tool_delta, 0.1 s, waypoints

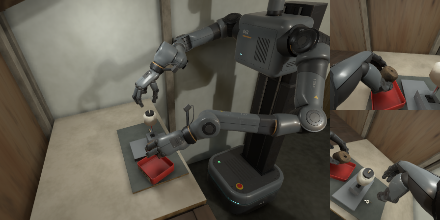R -105 433 725, -3 100 -3, -91 -4 -42, 43, tips 17 17 124, 26 76 125, 6 76 125, -13 40 67. L -70 520 525, -53 75 40, 74 17 65, 40, tips 17 -17 123, 26 -74 125, 6 -74 125, -14 -43 56. Base. Camera 653, -4 55 83, 100 6 0

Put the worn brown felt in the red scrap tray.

R494498523500499501501t500500500i500500500m500499500r500500500 L495499507497490506485t501485497i501507499m499509497r500500500 B500500500
